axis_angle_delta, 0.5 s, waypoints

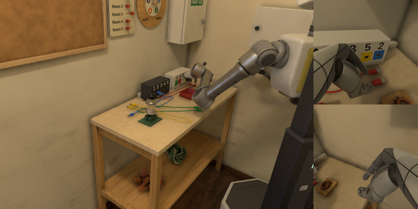R 545 40 992, 37 53 -77, 82 -57 0, 9, tips 16 32 134, 17 69 136, 6 47 80, -11 43 72. L 718 309 877, 39 -51 -77, -79 -61 1, 11, tips 15 -31 134, 17 -70 135, 7 -48 80, -11 -44 71. Base. Camera -927 1029 1511, 87 -23 -43, -24 -97 5

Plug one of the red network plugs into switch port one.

right position: 0.0 0.0 0.0; gripper: 0.9; thumb: 0.0 0.0 0.0; index: 0.0 -0.1 0.0; middle: 0.0 0.0 0.0; ring: 0.0 0.0 -0.1
left position: 2.8 -2.0 -4.1; rotation: 0.03 -0.55 -0.83 1.5; gripper: 1.2; thumb: 0.0 0.0 0.0; index: 0.0 0.0 0.0; middle: 0.0 0.0 0.0; ring: 0.0 0.1 0.0
base: 0.0 0.0 0.0
